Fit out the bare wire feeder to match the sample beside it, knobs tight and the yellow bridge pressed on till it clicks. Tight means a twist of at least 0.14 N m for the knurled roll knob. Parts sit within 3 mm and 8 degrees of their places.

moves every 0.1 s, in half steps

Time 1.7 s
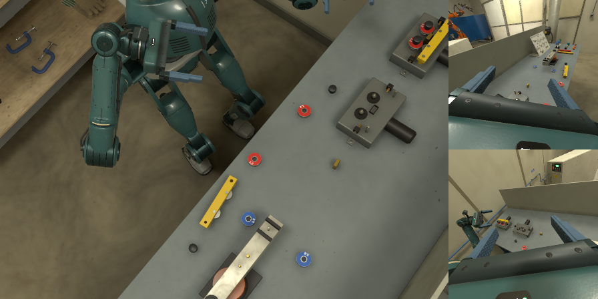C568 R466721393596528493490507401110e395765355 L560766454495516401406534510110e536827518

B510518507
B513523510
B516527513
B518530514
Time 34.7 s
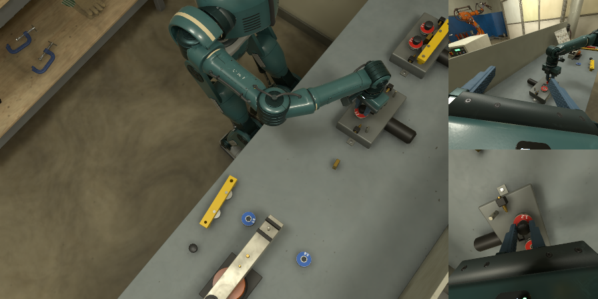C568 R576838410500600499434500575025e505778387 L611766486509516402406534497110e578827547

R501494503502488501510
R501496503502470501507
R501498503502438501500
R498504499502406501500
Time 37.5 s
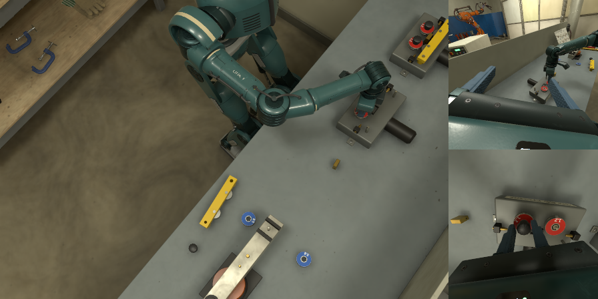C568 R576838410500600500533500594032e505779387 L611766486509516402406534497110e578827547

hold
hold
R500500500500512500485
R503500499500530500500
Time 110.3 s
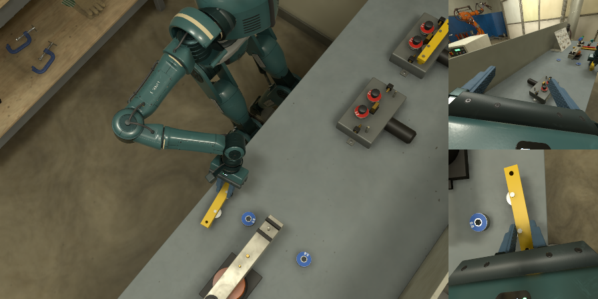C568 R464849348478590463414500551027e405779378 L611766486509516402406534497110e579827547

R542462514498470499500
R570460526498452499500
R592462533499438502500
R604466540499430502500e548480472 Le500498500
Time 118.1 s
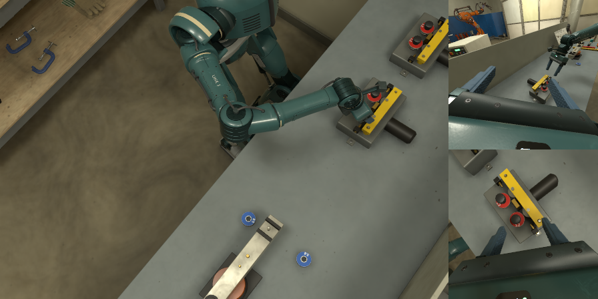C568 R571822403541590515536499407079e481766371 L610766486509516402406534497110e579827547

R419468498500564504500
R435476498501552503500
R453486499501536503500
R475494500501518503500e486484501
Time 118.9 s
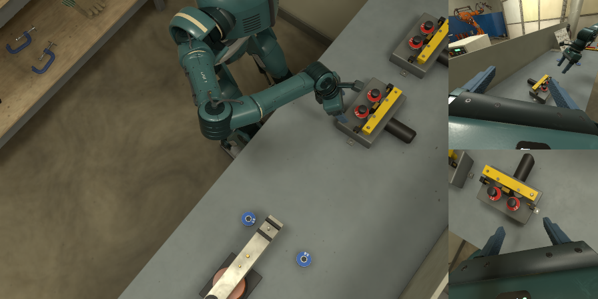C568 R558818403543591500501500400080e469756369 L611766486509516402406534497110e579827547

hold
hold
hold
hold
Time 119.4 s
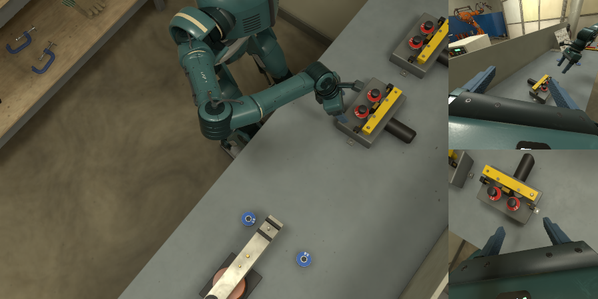C568 R558818403542591500502500400080e469756369 L611766486509516402406534497110e579827547

done
